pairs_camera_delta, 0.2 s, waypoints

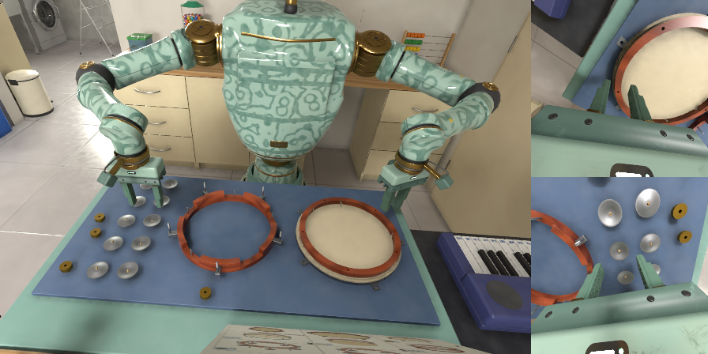R -295 59 716, -5 78 62, -100 -7 1, 56. L 327 71 750, -4 78 62, -93 20 -32, 32. Base. Camera 603, 5 -78 -62

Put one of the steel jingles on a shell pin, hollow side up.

R: position x=-1 y=+7 z=+6 | L: position x=+0 y=+0 z=+0 | base forward=+0 left=+0 turn_left=+0.0
